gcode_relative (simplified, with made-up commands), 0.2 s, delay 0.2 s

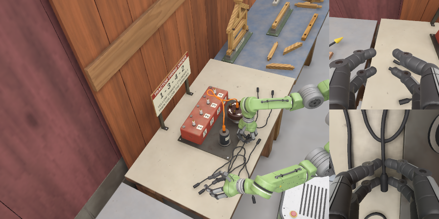R 476 48 9, 1 11 -99, 99 -14 -1, 3, tips 18 -10 145, 18 9 144, -18 13 145, -18 -13 145. L 535 467 192, 86 -4 -50, -5 -100 0, 26, tips 18 21 147, 18 -21 147, -18 -21 147, -18 21 147. Base. Camera 271 1082 1423, 38 -57 -73, -90 -39 -16

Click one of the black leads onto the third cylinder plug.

T1 G91 G1 X5.3 Y12.1 Z30.3 A4.8 B-0.9 C-1.4 S0.0
T1 M100 (thumb) 0.0 5.1 -4.0
T1 M100 (index) 0.0 -7.1 -5.9
T1 M100 (middle) 0.0 -7.3 -5.9
T1 M100 (ring) 0.0 7.6 -6.1
T2 G91 G1 X0.0 Y0.0 Z0.0 A0.0 B0.0 C0.0 S26.1
